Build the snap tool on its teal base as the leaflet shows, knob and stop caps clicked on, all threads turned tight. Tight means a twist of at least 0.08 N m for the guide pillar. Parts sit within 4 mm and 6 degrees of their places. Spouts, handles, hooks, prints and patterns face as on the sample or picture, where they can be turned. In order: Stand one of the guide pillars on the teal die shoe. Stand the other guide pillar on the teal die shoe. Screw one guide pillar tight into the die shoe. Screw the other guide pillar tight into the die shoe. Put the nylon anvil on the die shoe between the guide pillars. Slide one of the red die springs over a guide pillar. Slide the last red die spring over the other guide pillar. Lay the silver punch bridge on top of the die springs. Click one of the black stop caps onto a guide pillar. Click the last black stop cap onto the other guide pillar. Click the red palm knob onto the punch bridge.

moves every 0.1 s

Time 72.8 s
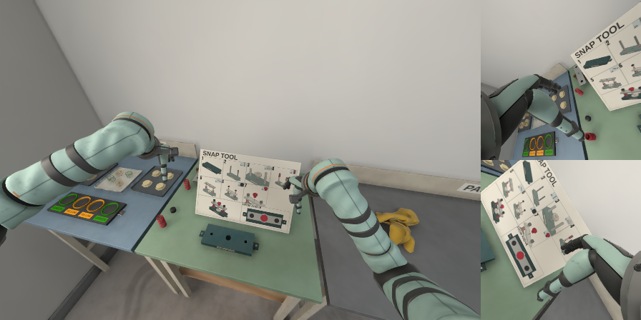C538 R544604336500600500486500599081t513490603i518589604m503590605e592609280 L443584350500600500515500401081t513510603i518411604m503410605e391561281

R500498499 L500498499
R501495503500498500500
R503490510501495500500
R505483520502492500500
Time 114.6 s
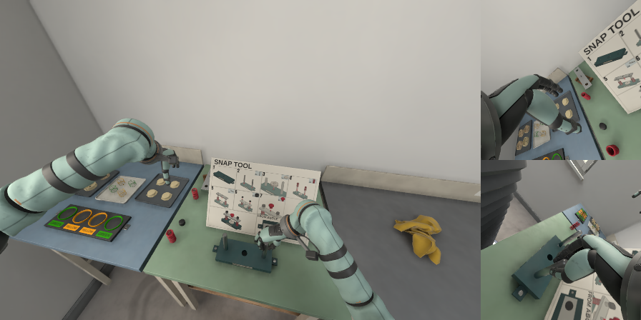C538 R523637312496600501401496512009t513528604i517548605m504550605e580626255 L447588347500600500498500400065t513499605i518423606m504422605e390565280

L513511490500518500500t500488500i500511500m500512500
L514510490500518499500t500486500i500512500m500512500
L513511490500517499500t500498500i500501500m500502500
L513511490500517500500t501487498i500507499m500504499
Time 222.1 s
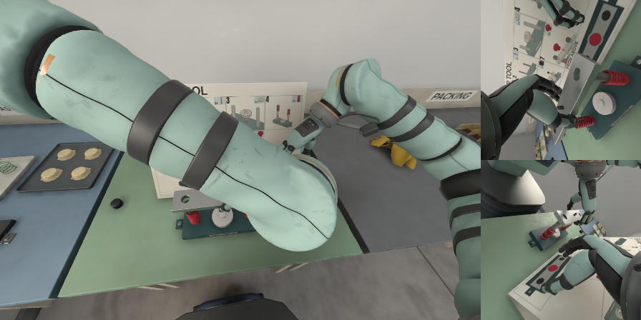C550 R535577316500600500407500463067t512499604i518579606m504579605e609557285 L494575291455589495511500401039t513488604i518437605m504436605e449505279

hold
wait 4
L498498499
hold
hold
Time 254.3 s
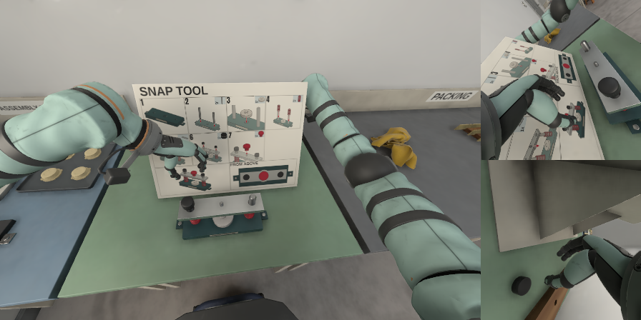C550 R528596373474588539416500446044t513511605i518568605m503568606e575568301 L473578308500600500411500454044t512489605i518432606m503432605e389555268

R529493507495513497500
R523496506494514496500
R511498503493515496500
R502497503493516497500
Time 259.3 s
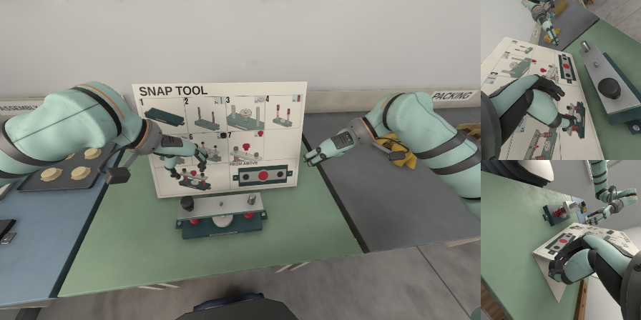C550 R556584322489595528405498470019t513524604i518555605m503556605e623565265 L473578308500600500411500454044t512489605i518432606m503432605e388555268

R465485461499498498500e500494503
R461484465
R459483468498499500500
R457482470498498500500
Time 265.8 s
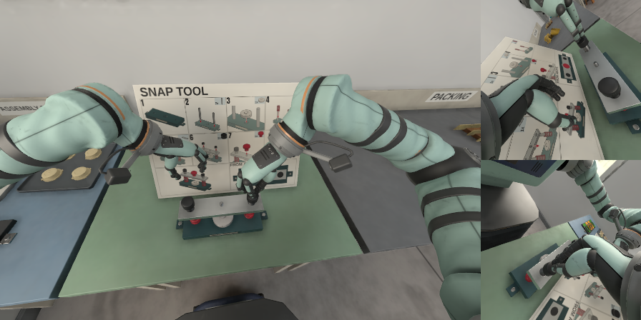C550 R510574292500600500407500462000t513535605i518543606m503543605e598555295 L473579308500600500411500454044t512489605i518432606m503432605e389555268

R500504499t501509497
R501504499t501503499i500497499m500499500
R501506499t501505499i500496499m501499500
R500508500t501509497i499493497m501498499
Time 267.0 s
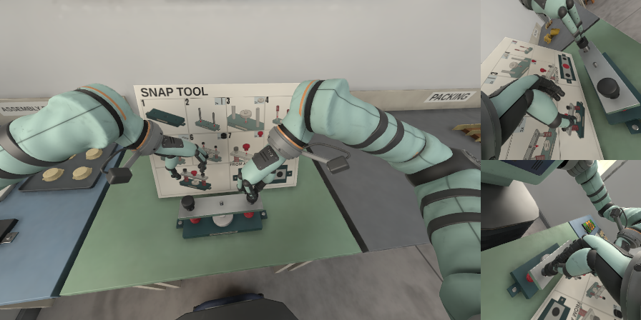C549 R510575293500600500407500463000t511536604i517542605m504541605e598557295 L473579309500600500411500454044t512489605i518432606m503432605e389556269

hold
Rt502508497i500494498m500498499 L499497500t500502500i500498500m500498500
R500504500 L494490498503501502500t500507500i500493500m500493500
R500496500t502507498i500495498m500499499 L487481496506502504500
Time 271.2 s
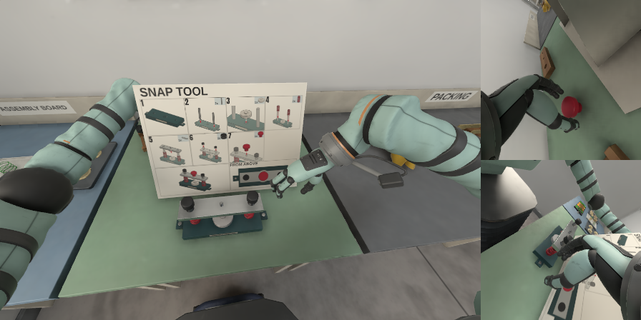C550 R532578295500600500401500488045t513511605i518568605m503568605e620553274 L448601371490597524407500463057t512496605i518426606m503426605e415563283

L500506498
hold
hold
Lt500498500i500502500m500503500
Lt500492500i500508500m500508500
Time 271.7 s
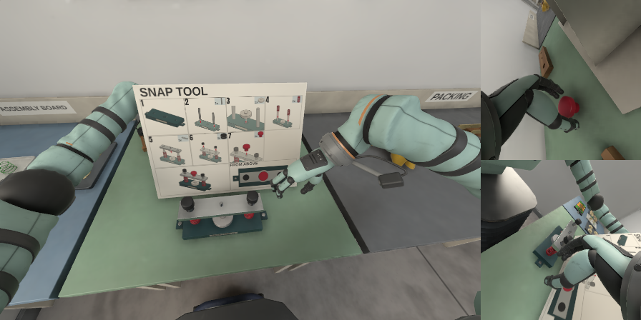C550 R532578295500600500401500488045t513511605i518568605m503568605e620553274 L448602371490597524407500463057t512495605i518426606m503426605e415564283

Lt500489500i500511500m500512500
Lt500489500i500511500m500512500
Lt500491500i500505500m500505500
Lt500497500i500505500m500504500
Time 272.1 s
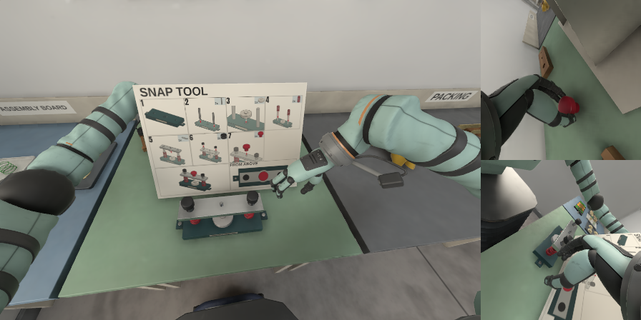C550 R532579295500600500401500488045t513511605i518568605m503568605e620553274 L448602371490597524407500463035t512485605i518437606m503438606e415564283

Lt500499499i500503499m500502499
Lt501495499i500506499m500504499
Lt501489498i500507499m500504499
Lt501488498
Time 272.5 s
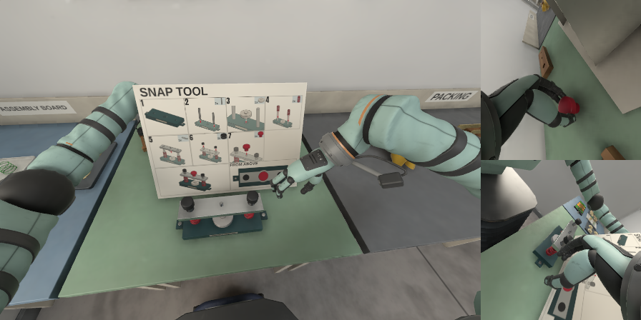C550 R532579295500600500401500488045t513511605i518568605m503568605e620553274 L448602371490597524407500463033t513484604i518439605m503439605e415564283

Lt501487498i500508499m500505499
Lt501487498i499509498
hold
hold
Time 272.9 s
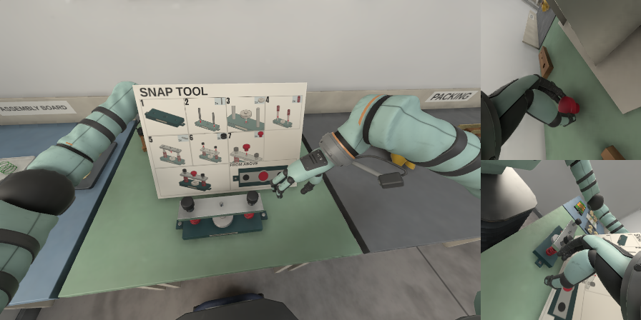C550 R532579295500600500401500488045t513511605i518568605m503568605e620553274 L448602371490597524407500463032t513484605i517440605m503440605e415564283

L497491494
L494485488499500499500
L487484475497501498500
L480486464495502498500
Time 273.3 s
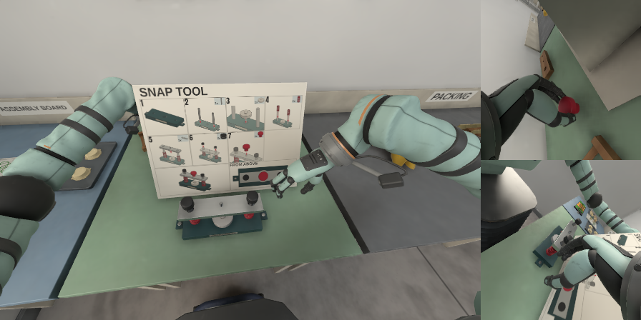C550 R532579295500600500401500488045t513511605i518568605m503568605e620553274 L444597363492597521407500464032t513484605i517440605m503440605e408565280

L477488457493503497500
L477490454493503497500
L477490454493503497500
L478490453493503497500
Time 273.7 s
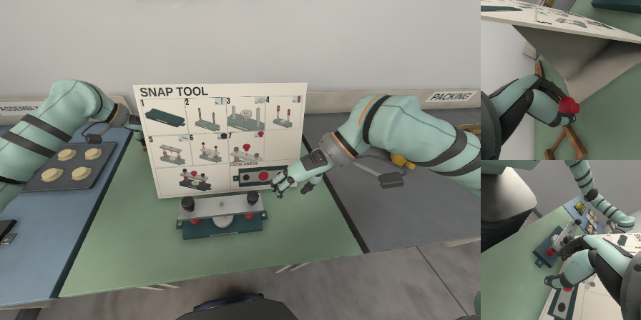C550 R532578295500600500401500488045t513511605i518568605m503568605e620553274 L434593344496599512405501468032t513484605i517440605m503440605e392565268

L480490453493503497500
L482489452493503497500
L485487451494502497500
L490486452495502497500t500487497i500508498
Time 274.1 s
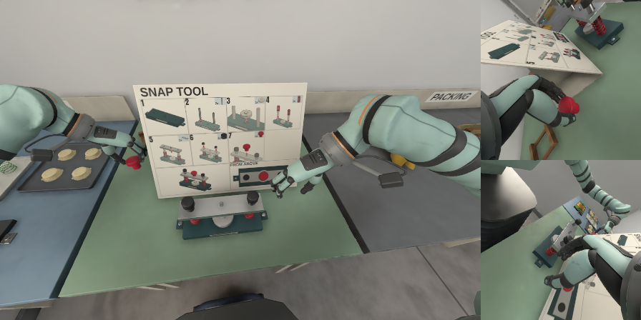C550 R532578296500600500401500488045t513511605i518568605m503568605e620553274 L427588323500600505404502471032t513484605i517440605m503440605e379562253

L501482455498501498500
L514478459501500499500
L530476470504498500500
L541477482506497500500
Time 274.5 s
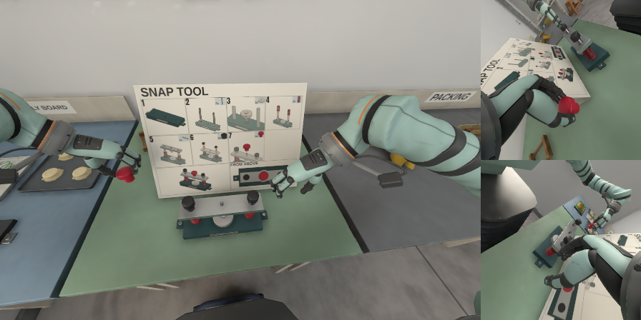C549 R532578296500600500401500488045t513511605i518568605m503568605e620553275 L436579308500600509405503469032t512484604i518440605m503440605e372556243

L547479491508497501500
L550481496508497501500
L551483496508497502500
L551485495507498502500
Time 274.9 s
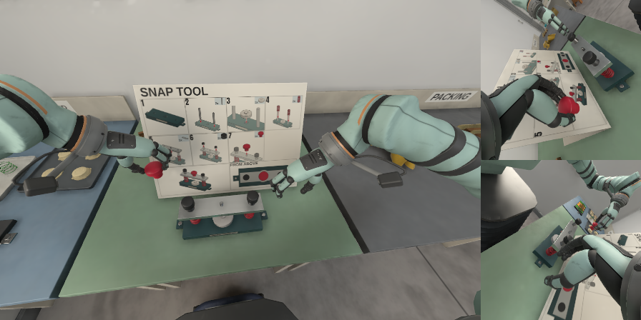C549 R532579296500600500401500488045t513511605i518568605m503568605e620553274 L457572306496598520406504465032t512484604i518440605m503440605e377553252

L551487491506498502500
L550489487505498502500
L549492482503499501500
L547495477501499501500
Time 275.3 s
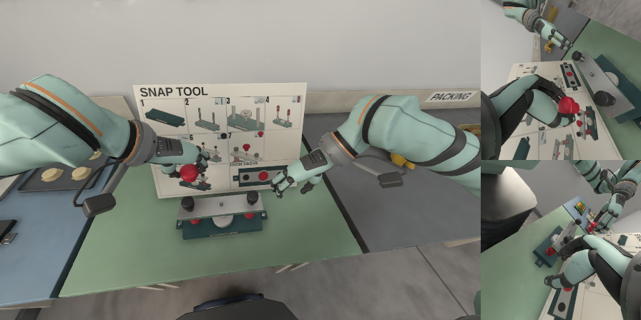C549 R532579296500600500401500488045t513511605i518568605m503568605e620553274 L479569300492596526407503463032t512484604i518440605m503440605e389548269

L542499474499500502500
L537503474
L526507480499500500500
L514509487499500500500
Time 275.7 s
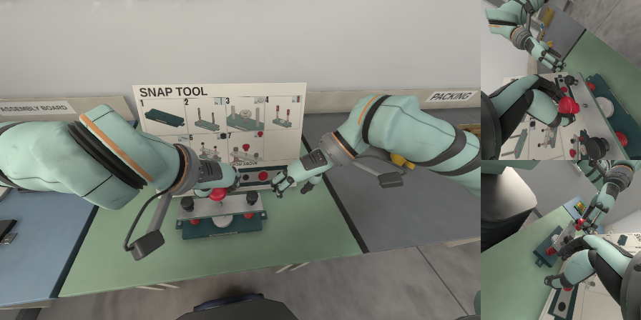C549 R532579296500600500401500488045t513511605i518568605m503568605e620553274 L492571291490597524407500463032t512484604i518440605m503440605e402543280

L505508494
L500505498
L499502499e500509500
L499501499
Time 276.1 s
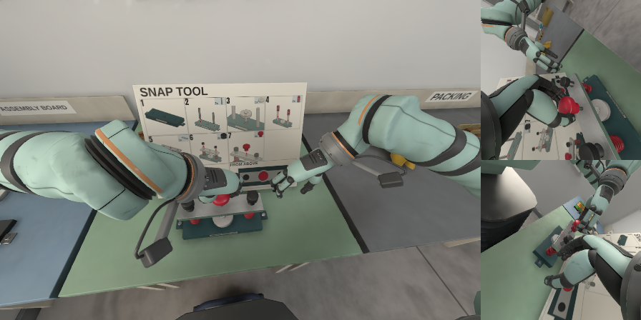C550 R532578296500600500401500488045t513511605i518568605m503568605e620553274 L493574290490597524407500463032t512484604i518440605m503440605e404545281

hold
L500499498
L500499498
hold
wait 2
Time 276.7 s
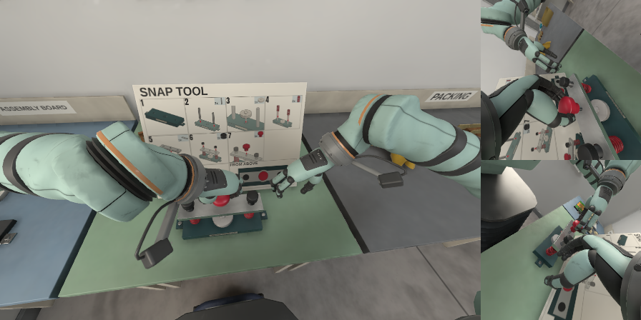C550 R532578296500600500401500488045t513511605i518568605m503568605e620553274 L493574290490597524407500463032t512484604i518440605m503440605e404546281

L499499500
L499500501
L499501500
L500502499
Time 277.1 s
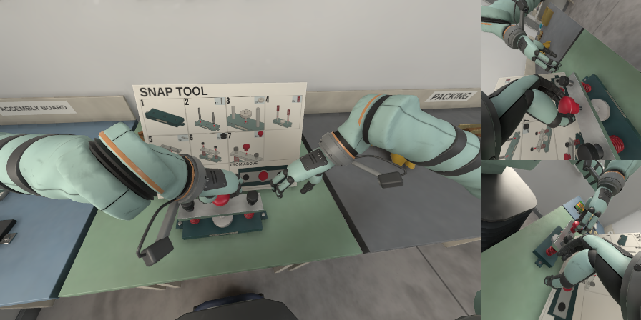C550 R532578296500600500401500488045t513511605i518568605m503568605e620553274 L493575290490597524407500463032t512484604i518440605m503440605e404546280

L500503499
L499504498
L499504498
L500504499
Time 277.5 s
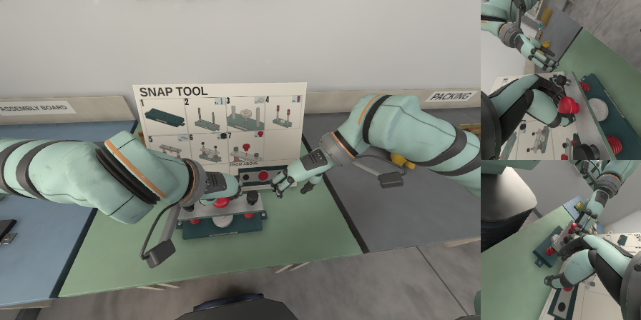C550 R532578296500600500401500488045t513511605i518568605m503568605e620553274 L493577290490597524407500463032t512484604i518440605m503440605e404548280

L500502499
hold
hold
Lt500490499i500506499m501504499
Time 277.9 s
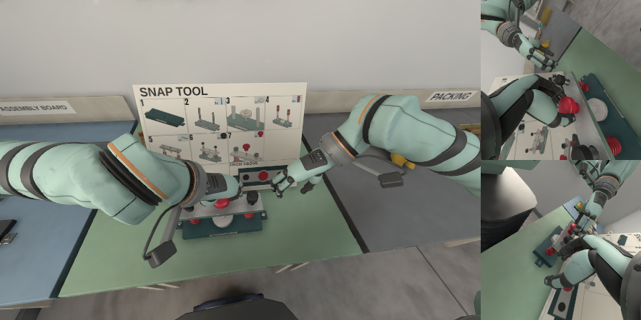C550 R532578296500600500401500488045t513511605i518568605m503568605e620553274 L493578290490597524407500463032t512484604i518440605m503440605e404549280

Lt500497500i500502500m500501500
Lt500501500i500499500m500499500
Lt500501500i500499500m500499500
Lt500501500i500498500m500498500
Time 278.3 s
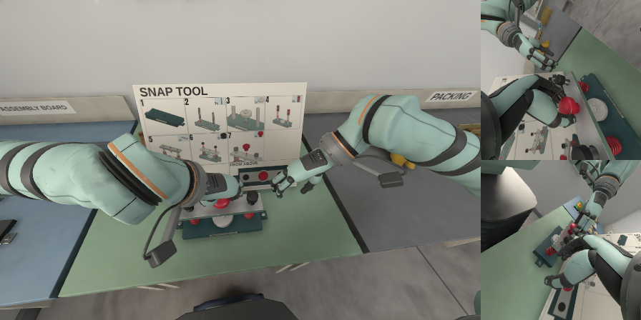C550 R532578296500600500401500488045t513511605i518568605m503568605e620553274 L493578290490597524407500463035t512486605i518438605m503438606e404549280

Lt500502500i500498500m500497500
Lt500504500i500495500m500494500
Lt500503500
Lt501501500
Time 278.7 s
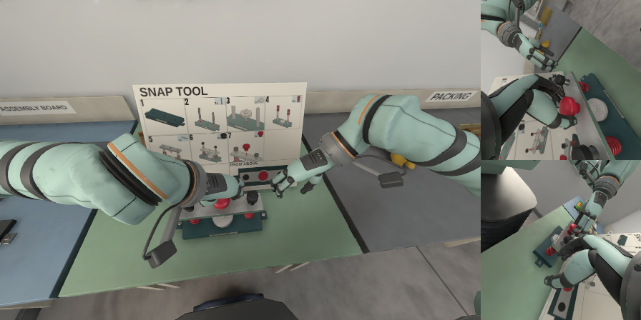C550 R532578296500600500401500488045t513511605i518568605m503568605e620553274 L493578290490597524407500463044t512489605i518434605m503433606e404549280

hold
L499498499
L499493499499500500500
L499488499498500499500t500496500i500503500m500504500
L499490500494500497500t500491500i500509500m500509500
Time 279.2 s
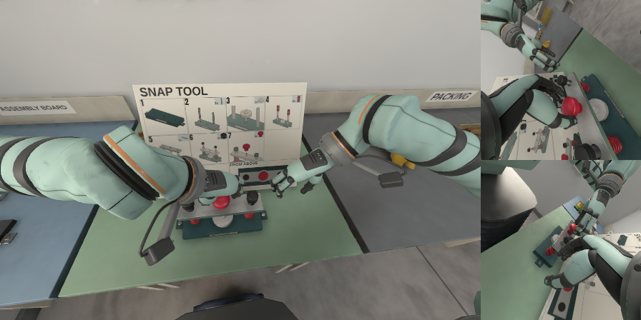C550 R532578296500600500401500488045t513511605i518568605m503568605e620553274 L493575290491597522407500463043t513488605i518434605m503433606e404547280

L499494500490500496500t500487500i500512500m500513500
L498496501488500495500t500488500i500512500m500513500
L498497502488500495500t500491500i500506500m500506500
L498498501491500496500t500496500i500504500m500504499
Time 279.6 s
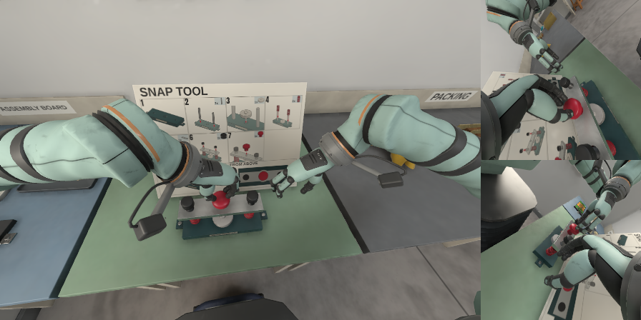C550 R532578296500600500401500488045t513511605i518568605m503568605e620553274 L493574291497600505407500463016t513475605i518447606m503447606e401549279

L499498499494500497500t500500499i500502499m500502499
Lt500496499i500505499m500503499
L499499499t500499500i500501500m500501500
Lt500497500i500502500
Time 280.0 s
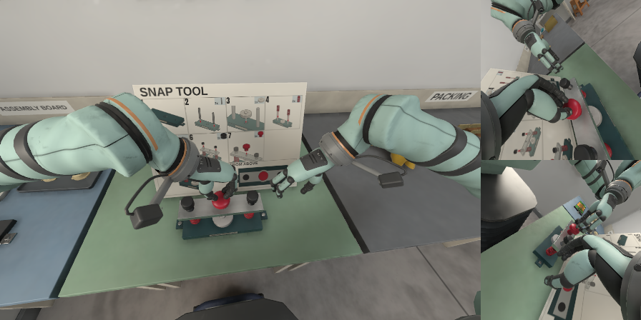C550 R532578296500600500401500488045t513511605i518568605m503568605e620553274 L493574291500600500407500463010t513472604i518450605m503449605e400550278

Lt500500501m500502500
Lt500499500m500501500
Lt500494498i500504499m500503499
L500499499t500498499i499500500m501500500
L500501499t500495498i500502499m500501499
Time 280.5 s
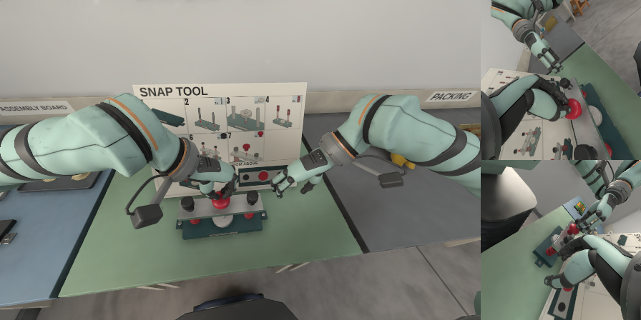C550 R532578296500600500401500488045t513511605i518568605m503568605e620553274 L493574291500600500407500463004t513469603i518453605m504451605e400550278

L500503499t501492498i500504499m500502499
L499504499t501491497i500505498m500503499
L499505499
L499507499t500498500i500501500
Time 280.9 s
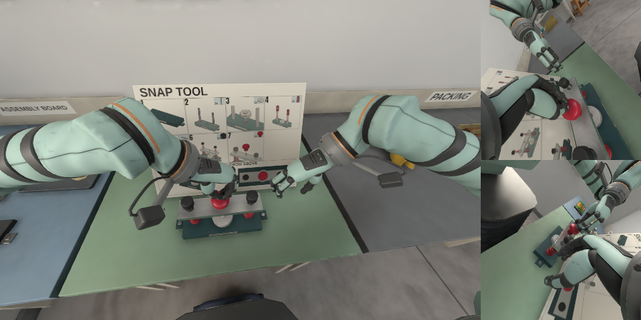C549 R532579296500600500401500488045t513511605i518568605m503568605e620553275 L493575291500600500407500463000t513463602i518455603m503454603e400551278

L498508499t500504501i500498501m500498501
L498510499t500500501i499500500m500499501
L498511499t500496498i499503499m500501500
Lt501496499
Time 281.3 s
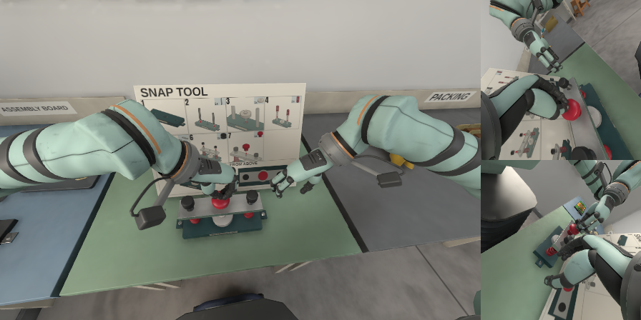C549 R532579296500600500401500488045t513511605i518568605m503568605e620554275 L493576291501600500407501463000t513463602i517455603m503454603e400552279

hold
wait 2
R500497500t500497500i500503500m500502500 L498510500
R505492503t500492500i500508500m500508500 L498503500e501505501
R511487507t500488500i500512500m500512500 L498495499m500499501e501499501
